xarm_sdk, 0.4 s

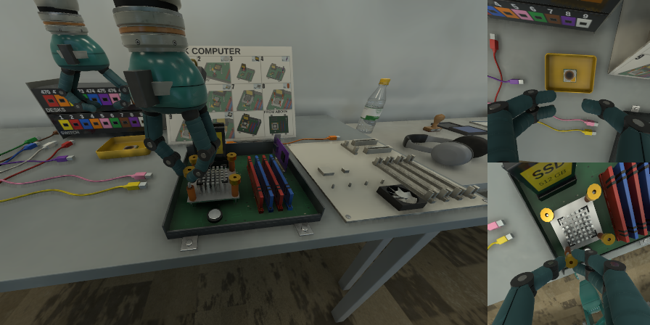R 410 45 93, 1 -1 -100, -37 -93 0, 8, tips 0 -12 145, 12 13 146, -12 13 146. L 647 264 125, 9 1 -100, 6 -100 -1, 33, tips 0 26 130, 12 -24 131, -12 -25 131. Base. Head -8 33. Camera 196 -12 234, 83 -12 -54, -14 -99 0
right.set_servo_cartesian([410.2, 44.8, 92.8, 179.7, -0.5, -21.5])
right.set_gripper_position(51)
right.move_thumb(0.0, -11.9, 145.1)
right.move_index(11.5, 12.7, 146.4)
right.move_middle(-11.5, 13.0, 145.9)
left.set_servo_cartesian([647.3, 263.6, 125.5, -179.5, -5.1, 3.5])
left.set_gripper_position(225)
left.move_thumb(0.0, 26.0, 130.1)
left.move_index(11.5, -24.5, 130.7)
left.move_middle(-11.5, -24.6, 130.9)
base.move(0.0, 0.0, 0.0)
head.move(-8.1, 32.9)

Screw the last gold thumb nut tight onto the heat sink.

right.set_servo_cartesian([410.9, 49.8, 84.8, 180.0, -0.5, -21.5])
right.set_gripper_position(0)
right.move_thumb(0.0, 3.1, 138.1)
right.move_index(11.5, -1.0, 140.7)
right.move_middle(-11.5, 1.2, 141.0)
left.set_servo_cartesian([647.4, 263.4, 125.5, -179.4, -5.1, 3.6])
left.set_gripper_position(224)
left.move_thumb(0.0, 26.3, 130.1)
left.move_index(11.5, -24.1, 130.8)
left.move_middle(-11.5, -24.1, 130.8)
base.move(0.0, -0.1, 0.0)
